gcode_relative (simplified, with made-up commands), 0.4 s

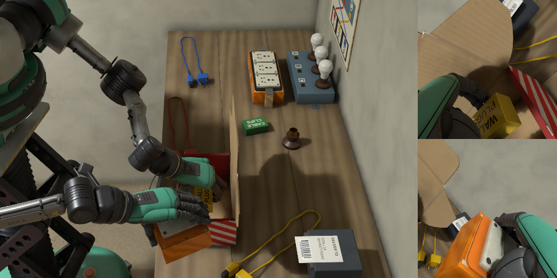R 544 -265 279, 34 14 -93, 75 56 36, 96, tips 15 -6 125, 21 112 121, 4 102 126, -13 104 122, -27 101 104. L 539 -25 115, 3 31 -95, -97 -22 -10, 40, tips 15 -18 124, 23 -73 125, 6 -74 125, -10 -43 56, -22 -42 51. Base. Camera 777 -977 1155, -17 73 -66, 97 23 0

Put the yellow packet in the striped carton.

T1 G91 G1 X0.0 Y0.0 Z0.0 A0.0 B0.0 C0.0 S82.9
T1 M100 (index) -0.6 1.2 -0.1
T1 M100 (little) -0.1 1.5 -1.8
T2 G91 G1 X2.2 Y1.0 Z-69.8 A0.0 B0.0 C0.0 S25.3
